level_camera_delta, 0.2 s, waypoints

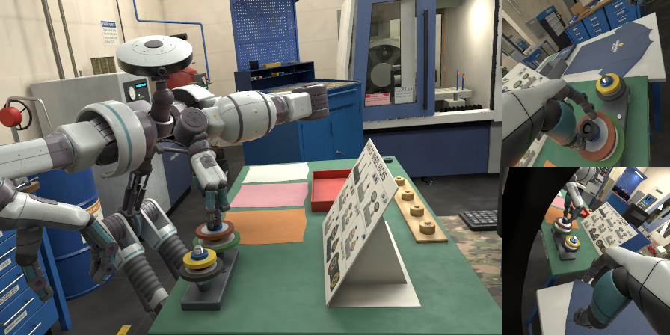R -328 320 581, 0 100 -1, 80 1 60, 58, tips 21 18 154, 30 97 155, 6 97 155. L -142 403 980, 0 100 0, -53 0 85, 10, tips 0 -36 154, 44 -77 155, 9 -55 87. Base. Camera 546, -3 28 96, 99 11 0

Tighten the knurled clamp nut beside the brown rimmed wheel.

R500500500500500500501t500500500i500500500m500500500 L500500500500500500515t518511500i483491500m500500499 B500500500
